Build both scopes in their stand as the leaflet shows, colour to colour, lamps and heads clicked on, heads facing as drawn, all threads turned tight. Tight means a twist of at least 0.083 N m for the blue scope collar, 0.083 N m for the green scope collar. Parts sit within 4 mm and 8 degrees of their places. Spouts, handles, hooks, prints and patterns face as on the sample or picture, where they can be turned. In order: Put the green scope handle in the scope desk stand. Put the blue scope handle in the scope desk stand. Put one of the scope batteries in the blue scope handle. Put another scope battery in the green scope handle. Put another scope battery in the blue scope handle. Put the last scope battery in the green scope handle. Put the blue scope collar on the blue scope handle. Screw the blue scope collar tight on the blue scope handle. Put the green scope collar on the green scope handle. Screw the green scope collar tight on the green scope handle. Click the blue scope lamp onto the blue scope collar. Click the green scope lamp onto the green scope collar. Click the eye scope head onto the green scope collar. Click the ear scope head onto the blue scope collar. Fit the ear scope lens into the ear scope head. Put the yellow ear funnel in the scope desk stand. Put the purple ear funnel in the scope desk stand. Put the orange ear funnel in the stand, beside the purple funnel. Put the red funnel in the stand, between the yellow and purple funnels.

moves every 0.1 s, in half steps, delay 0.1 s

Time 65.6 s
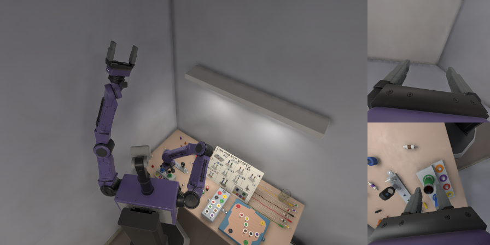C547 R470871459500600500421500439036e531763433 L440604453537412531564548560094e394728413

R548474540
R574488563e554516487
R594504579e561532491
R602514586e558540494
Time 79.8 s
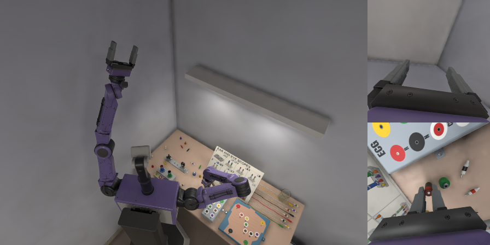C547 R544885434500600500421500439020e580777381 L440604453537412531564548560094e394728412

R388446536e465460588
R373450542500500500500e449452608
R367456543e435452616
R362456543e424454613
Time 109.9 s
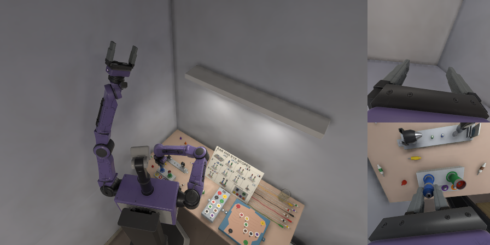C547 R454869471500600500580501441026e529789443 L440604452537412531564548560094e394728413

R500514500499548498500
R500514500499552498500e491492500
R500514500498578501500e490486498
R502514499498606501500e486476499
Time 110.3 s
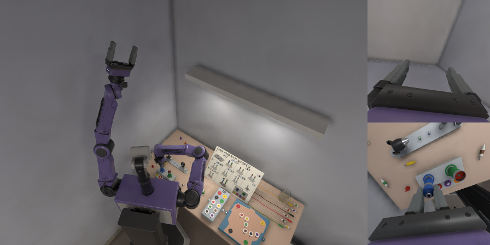C547 R454869471500600500560500420026e527786443 L440604452537412531564548560094e394728413

R502514499498628501500e480466497
R500514500500636500500e475462495
R500512500497640499500e472460494
R500512500497642499500e469458494
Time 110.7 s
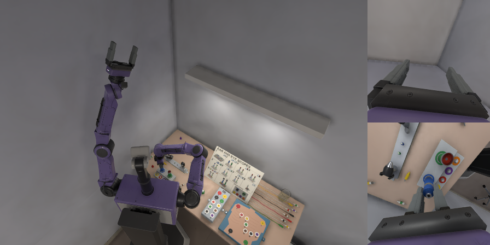C547 R454869471500600500496500400026e525780442 L440604452537412531564548560094e394728412

R500512500498642501500e466458491
R502512499500642500500e463458490
R502512499500642500500e460458489
R502512499500644500500e457458487
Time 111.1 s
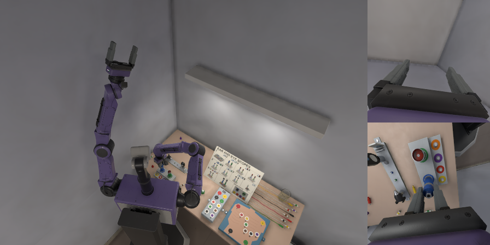C547 R454869471500600500426500433026e520773440 L440604452537412531564548560094e394728412

R500512500500644500500e453458484
R500512500498642501500e449460481
R500512500498642501500e447462481
R500512500500640500500e446464479
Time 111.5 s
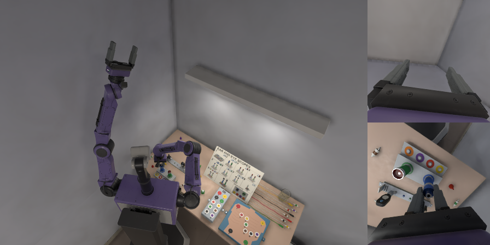C547 R454869471500600500400500506026e513765438 L440604453537412531564548560094e394728413

R500512500500626500500
R500512500500604500500
R500506500500568500500
R500502500
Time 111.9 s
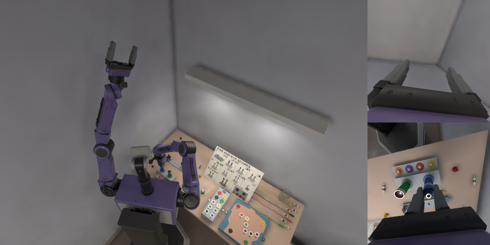C547 R454869471500600500426500567026e505759434 L440604452537412531564548560094e394728413

R500500500
hold
hold
hold
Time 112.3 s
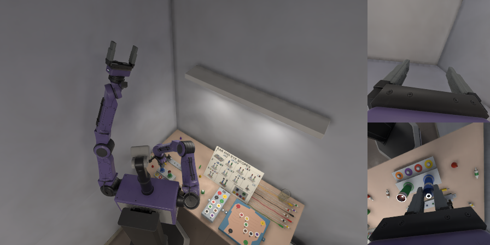C547 R454869471500600500433500574026e503758433 L440604453537412531564548560094e394728413

R500500500500502500512
hold
hold
hold
R500500500500492500500
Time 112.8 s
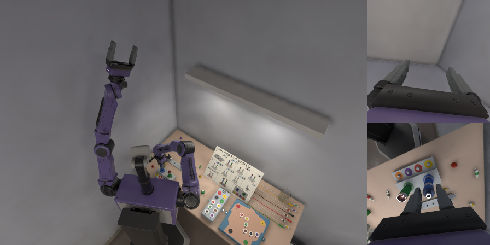C547 R454869471500600500433500574038e503758433 L440604453537412531564548560094e394728413

R500500500500456500500
R500500500500412500500e539524518
R500500500500380500500
R502502499500366500500e557540526
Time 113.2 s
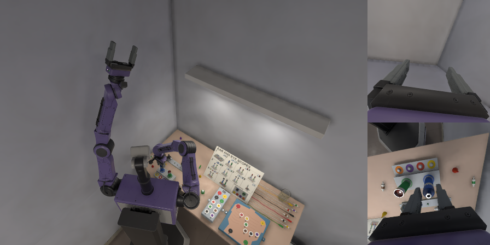C547 R454869471500600500415500552038e505759434 L440604453537412531564548560094e394728413

R502502499500362500500
R500500500500360500500e552546522
R500500500500360500500
R500500500500360500500e546550519
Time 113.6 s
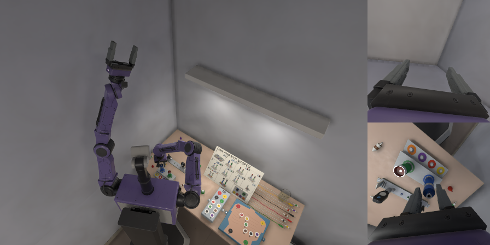C547 R454869471500600500403500477038e514766438 L440604453537412531564548560094e393728413

R500500500500360500500
R500500500501360502500
R501500502501360502500e535550511
R500500500500360500500
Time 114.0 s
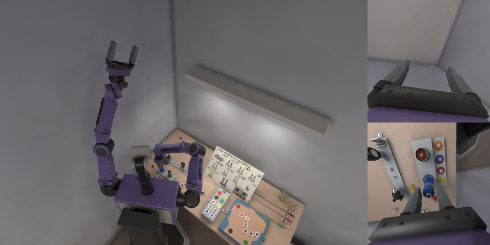C547 R454869471500600500457500410038e522775441 L440604453537412531564548560094e393728413

R500500500500360500500e530552509
R500500500500360500500
R500502500500360500500e525550505
R500502500500360500500
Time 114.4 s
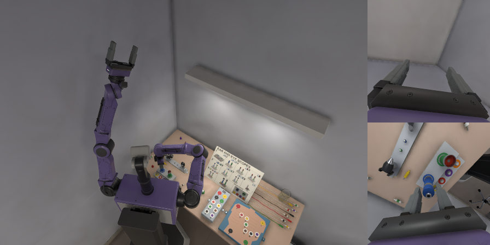C547 R454869471500600500524500403038e525781442 L440604453537412531564548560094e393728413

R500500500501360502500e520548503
R500500500501360502500
R500500500501358502500e516546501
R500500500500358500500
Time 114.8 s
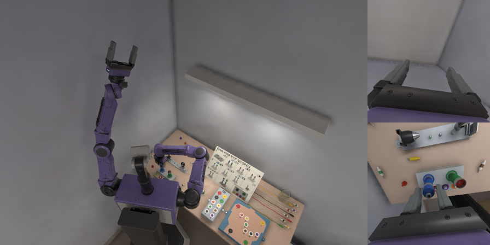C547 R454869471500600500586500449038e529789443 L440604453537412531564548560094e394728413

R500500500502358499500e512546501
R500500500502360499500
R500500500501360502500e512546498
R500500500500360500500
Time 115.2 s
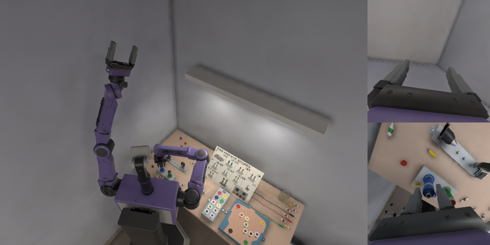C547 R454869471500600500594500535038e531798443 L440604453537412531564548560094e394728413

R500502500500360500500e507544496
R500502500500362500500
R500500500500376500500
R500500500500398500500e504530495
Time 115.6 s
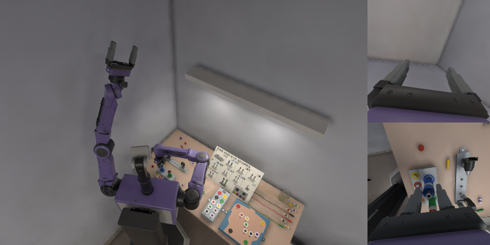C547 R454869471500600500543500590038e532804442 L440604453537412531564548560094e394728412

R500500500500434500500
R502500499500466500500
hold
hold
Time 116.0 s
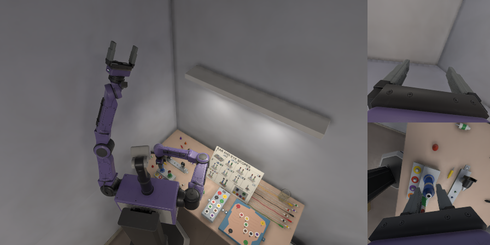C547 R454869471500600500516500599038e532806442 L440604453537412531564548560094e394728413

hold
hold
R500500500500500500462
hold
hold
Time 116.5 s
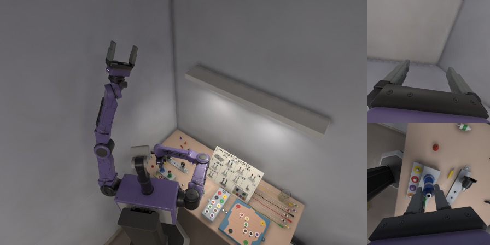C547 R454869471500600500515500599027e532806442 L440604453537412531564548560094e394728413

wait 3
R500512500
R500522500500508500500
R500524500500544500500
R500524500500586500500e498492501
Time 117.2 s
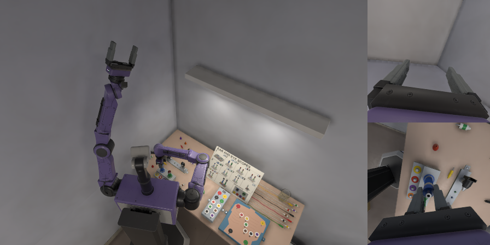C547 R454870471500600500521500598026e532806442 L440603452537412531564548560094e394728413

R500524500500618500500e499486503
R501524502500634500500e496482502
R501524502500640500500e496478502
R501524502500642500500e495474503
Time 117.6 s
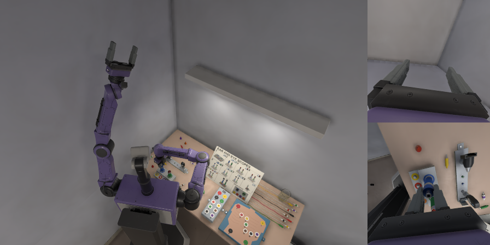C547 R454870471500600500572500569026e531803442 L440604452537412531564548560094e394728413

R501524502500642500500e492472502
R501524502500642500500e490472503
R501524502498642501500e490472503
R501524502498642501500e489470501
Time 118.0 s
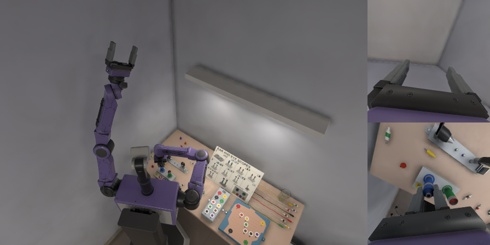C547 R454870471500600500600500498026e530797443 L440604452537412531564548560094e394728413

R503522501498642501500e488470502
R502522499499642498500e485470501
R502522499499644498500e482468500
R502522499497644499500e479466500
